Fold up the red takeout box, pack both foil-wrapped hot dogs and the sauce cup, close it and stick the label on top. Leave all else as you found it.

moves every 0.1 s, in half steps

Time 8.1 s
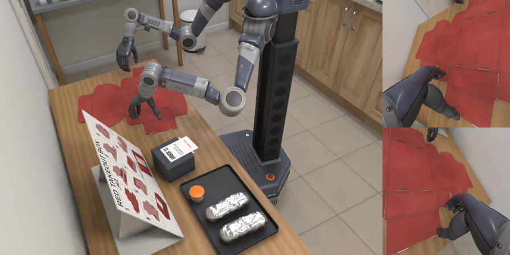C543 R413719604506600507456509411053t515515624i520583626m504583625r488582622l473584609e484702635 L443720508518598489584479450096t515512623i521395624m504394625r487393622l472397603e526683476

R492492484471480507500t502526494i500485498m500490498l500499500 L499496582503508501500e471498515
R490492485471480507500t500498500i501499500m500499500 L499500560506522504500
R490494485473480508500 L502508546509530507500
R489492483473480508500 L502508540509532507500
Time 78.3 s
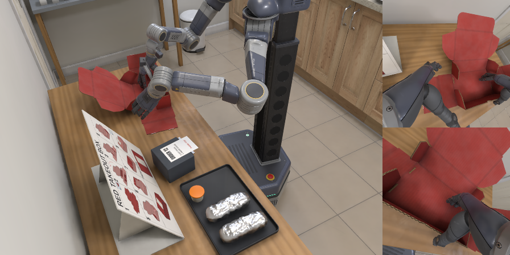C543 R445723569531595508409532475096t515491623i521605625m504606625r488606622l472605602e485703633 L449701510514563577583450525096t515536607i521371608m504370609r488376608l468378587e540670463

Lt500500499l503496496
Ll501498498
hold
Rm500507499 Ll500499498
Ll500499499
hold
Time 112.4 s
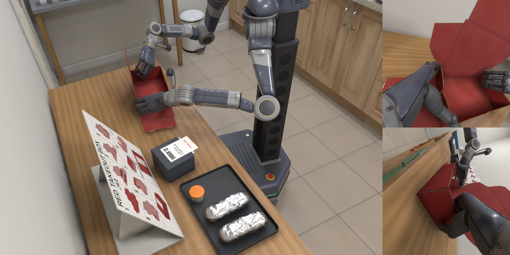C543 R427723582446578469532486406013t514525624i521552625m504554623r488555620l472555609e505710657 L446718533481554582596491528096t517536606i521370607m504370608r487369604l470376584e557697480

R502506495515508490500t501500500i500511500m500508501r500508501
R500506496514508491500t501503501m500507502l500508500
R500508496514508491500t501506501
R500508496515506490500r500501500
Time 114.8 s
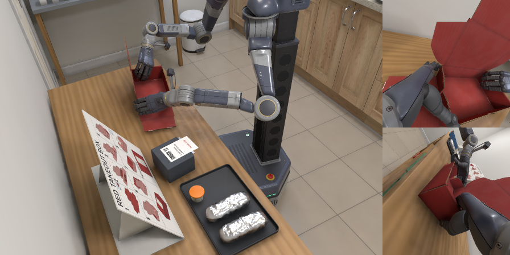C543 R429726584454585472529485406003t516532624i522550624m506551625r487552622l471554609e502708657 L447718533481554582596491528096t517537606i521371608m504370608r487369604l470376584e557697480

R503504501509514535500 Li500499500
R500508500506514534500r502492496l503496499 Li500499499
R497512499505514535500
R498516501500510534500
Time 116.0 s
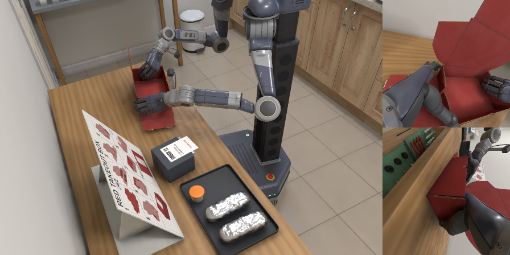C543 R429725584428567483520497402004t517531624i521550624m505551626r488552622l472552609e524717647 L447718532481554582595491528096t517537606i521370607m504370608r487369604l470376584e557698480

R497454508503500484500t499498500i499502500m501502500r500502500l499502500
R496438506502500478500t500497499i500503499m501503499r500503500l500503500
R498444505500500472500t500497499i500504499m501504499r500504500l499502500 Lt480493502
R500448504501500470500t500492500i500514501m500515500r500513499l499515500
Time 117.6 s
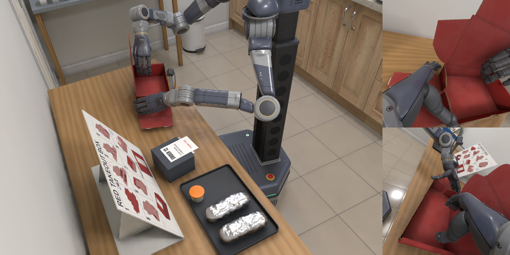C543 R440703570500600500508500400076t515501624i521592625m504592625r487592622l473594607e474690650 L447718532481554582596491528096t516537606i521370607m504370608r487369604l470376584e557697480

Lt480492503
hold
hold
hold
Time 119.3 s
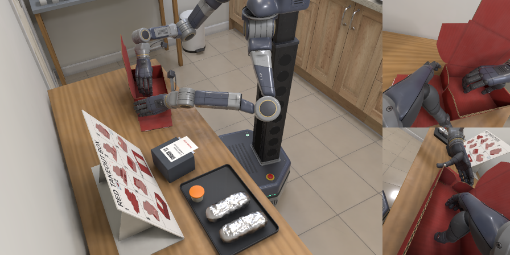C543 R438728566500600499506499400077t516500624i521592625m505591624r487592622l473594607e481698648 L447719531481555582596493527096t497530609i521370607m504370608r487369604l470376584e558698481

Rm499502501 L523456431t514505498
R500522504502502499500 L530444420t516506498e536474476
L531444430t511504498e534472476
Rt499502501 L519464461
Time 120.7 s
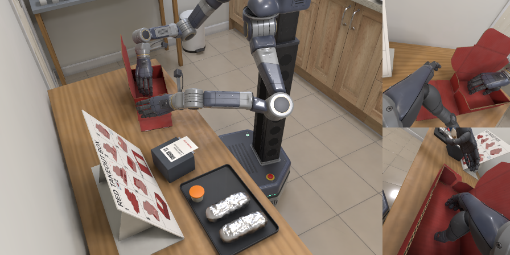C543 R438728566500600500505500400076t516501625i521592626m505591625r487592622l473594607e481698648 L454707514480554582596495527096t515536606i521370607m504370608r487369604l470376584e566692476

R500522504t500515500i500494500
Rm500498501 Li500501501
Rm500498501 Lt500496505i500506506m500503503r500501501
Ri499494501 Lt503489511i500514512m500510509r500507507l500502503
Ri499494501 Lt499481514i500519514m500517513r500511510l500506507
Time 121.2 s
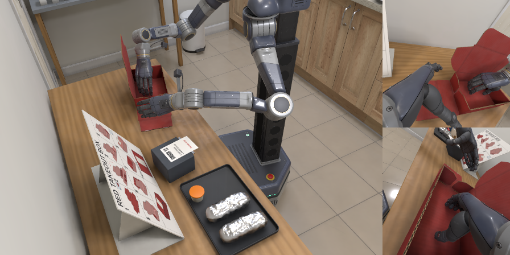C543 R438728566500600500505500400073t516503624i521591625m505591625r487592622l473594607e481698648 L454707514480554581596495527096t516529614i521378615m504375614r488373608l470377586e566692476

Lt500481511i500518511m500519513r500520515l502515514
Lt499486507i500512507m500514509l502517514
Lt501493503m500509505r500512507
Lt500497501r500506502l501506505
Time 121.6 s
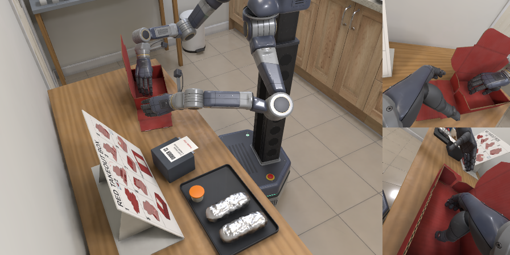C543 R438728566500600499505499400072t516504624i521591626m504590625r487592622l473594607e481698648 L454707514480554581596495527096t515512623i521394624m504393625r488391621l472394601e566692476

Lr500503501l501503503
Rt500508500i500496500m500499500 L499498496498504505500t499491501i500507501m500509500r500510500l501507504
Rt500505500i500498500m499500500 L496494491492514514500t500483502i500512501m500512500r500513500l500510505
Rt500503500 L493490488488522519500t500484501r500512500l500510505
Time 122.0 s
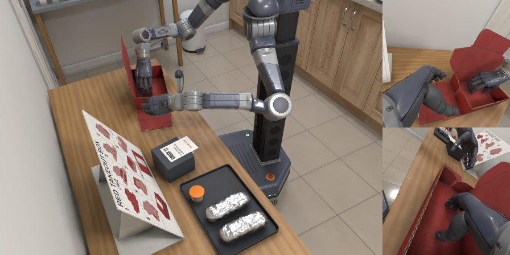C543 R438728566500600500505500400072t516504624i521591625m504590625r487592622l473594607e481698648 L453706513482556581598502520081t515501625i520406627m504403626r488403621l473405607e565693477

Rt499502501i500499500m500501501 L492488486486524520500t500487500i501506499m500511500r500512500l500512503
Rt499501501 L495488487486522520500t500489500i501507499m500512500r500513500l500506502
Ri499500500 L495488487486522520500t500494500i500509500m500512500r500512500l500506501
Rt499500500 L495488487486522520500t500495500i500510500m500505500r500505500l500504500
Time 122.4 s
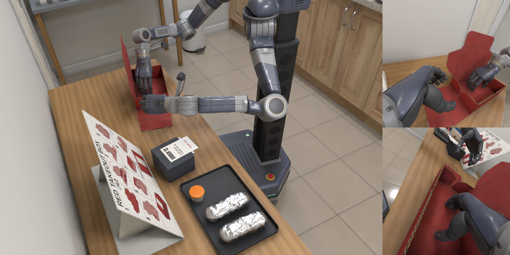C543 R438728566500600500505500400072t516503625i522590625m504590625r487592622l473594607e481698648 L453704509487562577598519502058t515488624i521415626m504416626r488417621l473414610e561693476

Ri499501500 L495488487486522520500i500504500m500505500r500503500
L495488487486522520500t500501500i500499500m500501500
Rm500502501 L495486487488522519500t500492499i500503499m500504499e476488488
Rt499499500 L496486489488524519500t500499500i500502500m500501500e476486488
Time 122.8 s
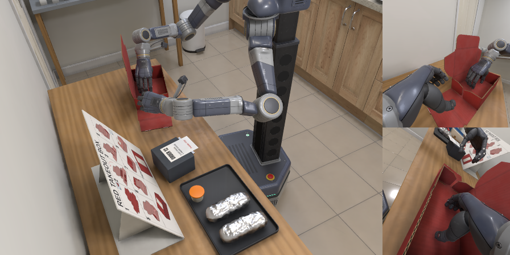C543 R438728566500600500505500400072t516503624i521590625m504590625r487592622l473594607e481698648 L452701506489568573593533483051t515485624i521419625m504420625r488419621l473417609e556692474

L496488489486524520500t500492499i500505499m500503499e473486491
L493488488486522520500t500503500i500501500m499500500e473486491
L495488487486522520500i500499500e473486491
L497496493486522520500i500499500e474490493
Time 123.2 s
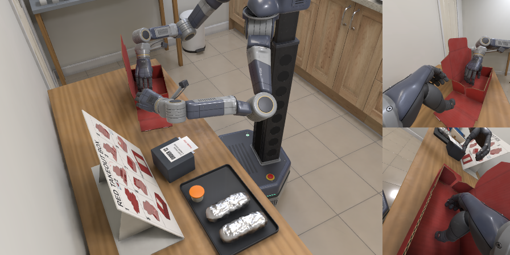C543 R438728566500600500505500400072t516503624i521590625m504590625r487592622l473594607e481698648 L451699503490574567582544463050t515485624i521420625m504420625r488419621l473417609e550688472

L495508498486522520500i500499500m500499500e476494498
L496516501486524520500e475496501
L497518503487524522500e475496501
L498520505487524522500
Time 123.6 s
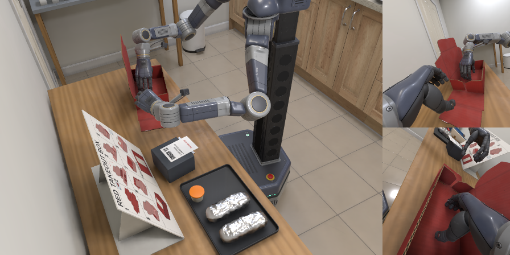C543 R438728566500600500505500400072t516503624i521590625m504590625r487592622l473594607e481698648 L450703502489579561566551445052t515486624i521420625m504420625r488419621l473417609e544687472

L499520503486524520500
L499520503486524520500
L499520503486524520500
L498524501486524520500
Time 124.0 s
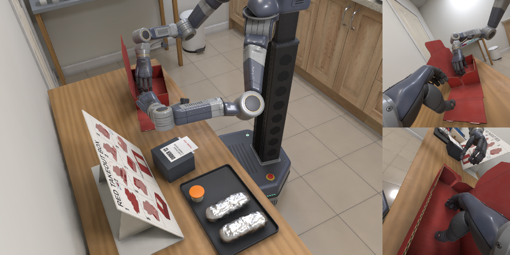C543 R438728566499600500505500400072t516503624i521590625m504590625r487592622l473594607e481698648 L450707502487583554546554429052t515486624i521420625m504419625r488419621l473417609e539687473

L500526500486522520500
L502540495487520518500
L504564483490516514500e485500506
L503560484495510508500
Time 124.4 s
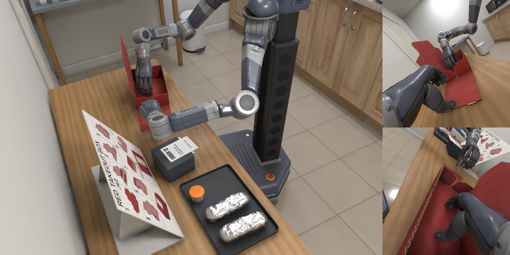C543 R438728566499600500505500400072t516503624i521590625m504590625r487592622l473594607e481698648 L451718499484585549529552420052t515486624i521420625m504419625r488419621l473417609e535686474

L502528493497504503500
L500506500
hold
hold
L494500507
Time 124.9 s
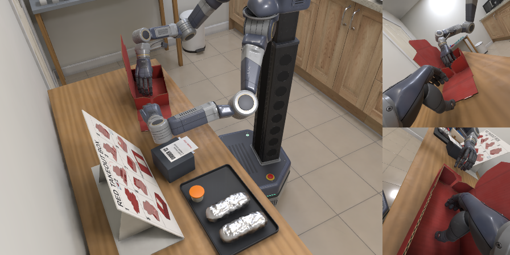C543 R438728566499600500505500400072t516503624i521590625m504590625r487592622l473594607e481698648 L451720499483586549527552419052t515486624i521420625m504419625r488419621l473417609e534687474

L492504512500498500500
L493512511
L497518508
L498516507
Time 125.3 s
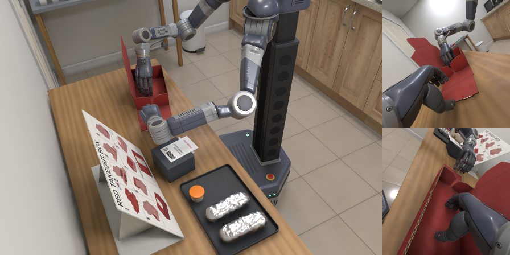C543 R438728566499600500505500400072t516503624i521590625m504590625r487592622l473594607e481698648 L449723501483586549528552419052t515486624i521420625m504419625r488419621l473417609e534688475

L497510510
L497504514
L496500519
L499500513
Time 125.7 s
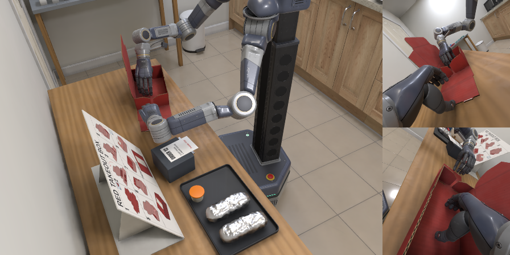C543 R438728566499600500505500400072t516503624i521590625m504590625r487592622l473594607e481698648 L449724503483586549528551419054t514488624i521420625m504419625r488419621l473417609e534689476

L499500509
L498492507500500500500t501498501
L498484505
L498476507t502496500
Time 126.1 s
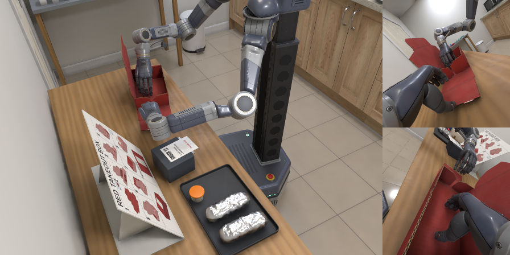C543 R438728566500600499505500400072t516503624i521590625m504589625r487592622l473594607e481698648 L449721504483586548528551419056t514490625i521420625m504419625r488419621l473417609e534689476

L499472509t501495500
L498474511t502493500e502492493
L497476516t502492500e502492493
L496478519t502491500
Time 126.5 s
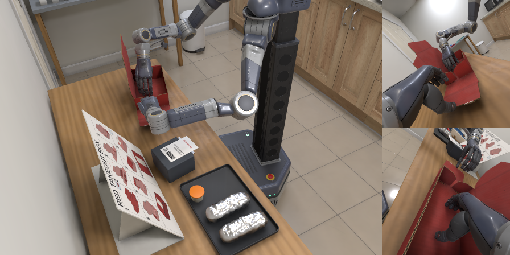C543 R438728566499600499505499400072t516503624i521590625m504589625r487592622l473594607e481698648 L449716505483586548528551419058t514492625i521420625m504419625r488419621l473417609e535687474

L495480521t502489499
L496484523t503488499
L495486526t503486499
L495488527502500499500t503486499
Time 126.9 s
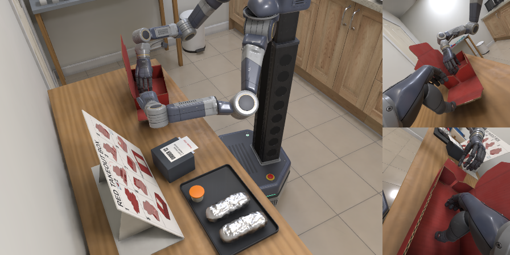C543 R438728566499600499505499400072t516503624i521590625m504589625r487592622l473594607e481698648 L448712508483586547528550418056t515491624i521420625m504419625r488419621l473417609e535687474

L497488525t503486499
L500488504t503485499
L504492481t503488500
L506506466t500501500
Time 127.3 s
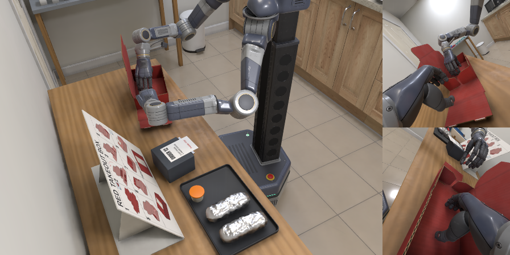C543 R438728566500600500505500400072t516503624i521591625m505590625r487592622l473594607e481698648 L448709507483586548528551419042t517477624i521420625m504419625r488419621l473417609e534686474

L506522464503500501500t498508501
L506536470507500502500t498509501
L506542476510500503500e498506505
L505544479512500504500
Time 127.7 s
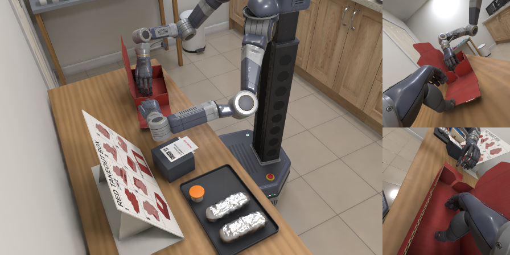C543 R438728566499600500505500400072t516503624i521591625m505590625r487592622l473594607e481698648 L450717500481583553527556422051t515486625i521420625m504419625r488419621l473417609e534687474

L504540481515500505500
L501524491t500501500
L499508498503500501500
hold
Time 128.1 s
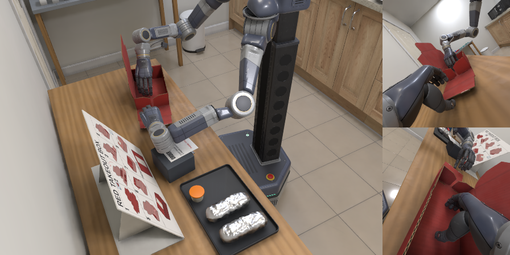C543 R438728566499600500505500400072t516503624i521591625m505590625r487592622l473594607e481698648 L450722498480579558526562426052t515486625i521420625m504419625r488419621l473417609e533688476

L501500502
L500500504
L496504512
L496508523
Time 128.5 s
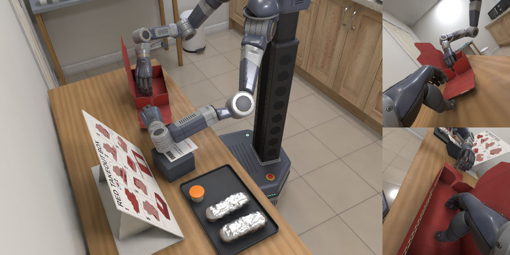C543 R438728566499600500505500400072t516503624i521591625m505590625r487592622l473594607e481698648 L450722500480579558526561426052t515487625i521420625m504419625r488419621l473417609e533689476

L494508530
L494500528
L496484523
L497468520500502500500
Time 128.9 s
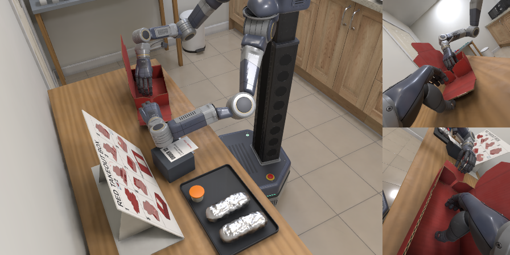C543 R438728566499600500505500400072t516503624i521591625m505590625r487592622l473594607e481698648 L449721505480579558526561425053t515487625i521420625m504419625r488419621l473417609e533691478

L496458523e505492492
L494454530500500500500
L493460543
L490466553
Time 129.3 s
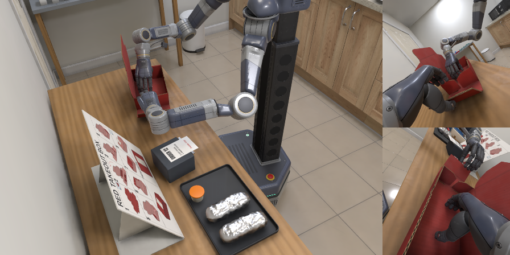C543 R438728566499600499505500400072t516503624i521590625m505590625r487592622l473594607e481698648 L447711512480579558526561425054t515489625i521420625m504419625r488419621l473417609e535690477

L490468553t500497499
L491468548
L491470548t501495499e493496498
L491472550t501496500
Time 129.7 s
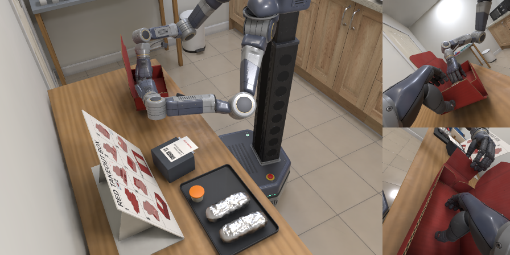C543 R438728566499600499505500400072t516503624i521590625m505590625r487592622l473594607e481698648 L445704523480579558526561425053t515487624i521420625m504419625r488419621l473417609e534690477

L489478551
L490484553
L491488550t501498501
L491492548
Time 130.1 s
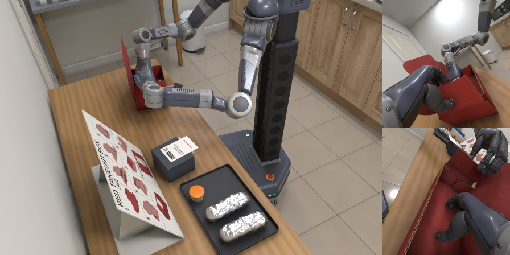C543 R438728566499600499505500400072t516503624i521590625m505590625r487592622l473594607e481698648 L443701533480579558526561425050t515484624i521420625m504419625r488419621l473417609e531691479

L491496540t501500501e491500504
L494500530
L496500517t500501500
Lt500502500
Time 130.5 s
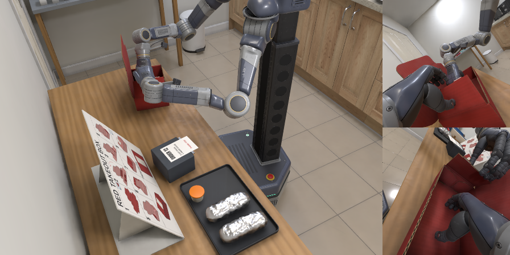C543 R438728566499600500505500400072t516503624i521591625m505590625r487592622l473594607e481698648 L442700538480579558526561425051t515486625i521420625m504419625r488419621l473417609e530691479

hold
hold
L506492466
L514482429
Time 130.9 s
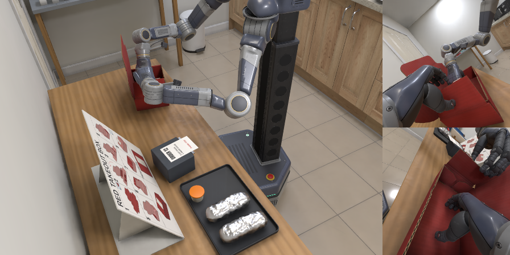C543 R438728566500600500505500400072t516503624i521591625m505590625r487592622l473594607e481698648 L443699533480579558526561425052t515487625i521420625m504419625r488419621l473417609e530691479

L516480413e517480477
L516486413e512476476
L519498409499506498500e505476479
L521510409499512498500e493474481
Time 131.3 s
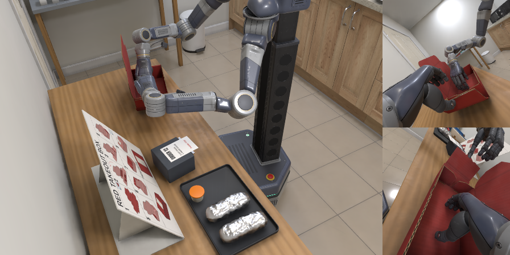C543 R438728566499600500505500400072t516503624i521591625m505590625r487592622l473594607e481698648 L448697513482579559524561425052t515487625i521420625m504419625r488419621l473417609e533686474

L520514407500514500500e485468484
L521512413500514500500e482466486
L512506448
L503502486
